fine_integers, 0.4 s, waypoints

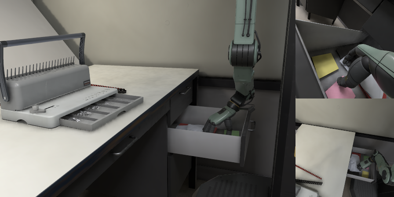R 182 -147 31, 1 3 -100, 86 51 3, 54, tips 19 20 149, 27 92 150, 5 93 150, -16 93 145. Camera -13 1172 619, 37 -89 -27, -92 -38 -3
18169,-14745,3140,-15476,-27258,-533,5351,1935,1998,14865,2741,9247,14973,485,9271,14987,-1636,9307,14541

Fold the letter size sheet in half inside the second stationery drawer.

18242,-14928,3340,-14767,-26073,-1542,5301,1914,2048,14865,2745,9227,14971,513,9254,14985,-1638,9288,14538
